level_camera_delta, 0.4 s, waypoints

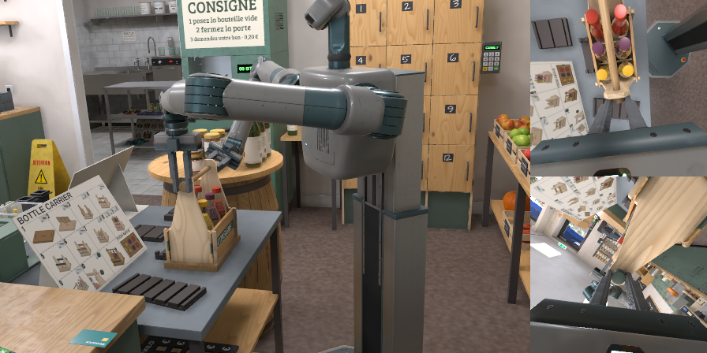R -205 453 1744, -24 0 -97, 85 48 -21, 31. L -265 453 1495, 1 100 1, 97 0 -24, 29. Base. Camera 724, -1 28 96, 100 5 0

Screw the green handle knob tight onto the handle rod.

R500500501471500382469 L500500500500500500471 B500500500
